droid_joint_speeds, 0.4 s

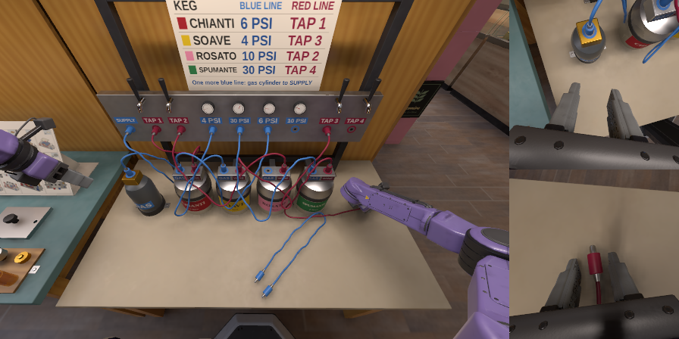R joints 67 52 82 77 15 86 89, 571 -464 29, 22 -59 -78, -94 -35 0, 38. L joints 75 97 118 106 70 99 -44, 457 478 329, 31 -15 -94, -42 -91 1, 38. Torso joints 764. Base. Head 1 48. Camera 129 1 738, 67 1 -74, 1 -100 0

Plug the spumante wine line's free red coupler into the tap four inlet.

[-0.02, -0.03, 0.00, -0.04, 0.01, -0.03, 0.02, 0.59, 0.00, 0.00, 0.00, 0.00, 0.00, 0.00, 0.00, 0.59, 0.000, 0.000, 0.000, 0.000, 0.00, 0.00]
